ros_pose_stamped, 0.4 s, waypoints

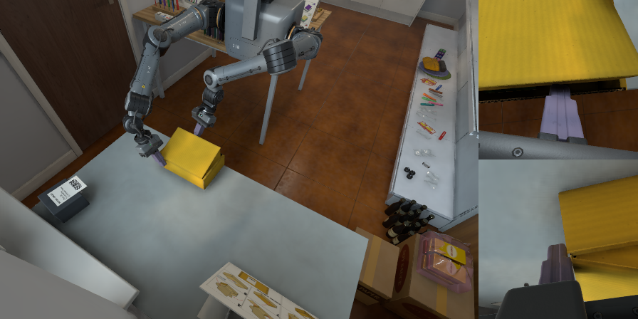R 677 -85 831, 1 50 -87, -100 3 0, 0. L 499 -29 872, 51 -13 -85, -25 -97 0, 0. Base. Camera 1099 476 1705, -56 -26 -79, -49 87 6
right_pose: {position: {x: 0.6771, y: -0.0847, z: 0.8307}, orientation: {x: -0.673, y: 0.694, z: 0.180, w: 0.183}}
right_gripper: {position: 0.0000}
left_pose: {position: {x: 0.4991, y: -0.0289, z: 0.8717}, orientation: {x: 0.954, y: -0.121, z: 0.273, w: 0.035}}
left_gripper: {position: 0.0000}
base: {forward: 0.0000, left: 0.0000, turn_left: 0.000}

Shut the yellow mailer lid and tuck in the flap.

right_pose: {position: {x: 0.6763, y: -0.0843, z: 0.8305}, orientation: {x: -0.672, y: 0.694, z: 0.180, w: 0.183}}
left_pose: {position: {x: 0.4995, y: -0.0290, z: 0.8671}, orientation: {x: 0.955, y: -0.121, z: 0.268, w: 0.035}}
base: {forward: -0.0001, left: 0.0000, turn_left: 0.000}
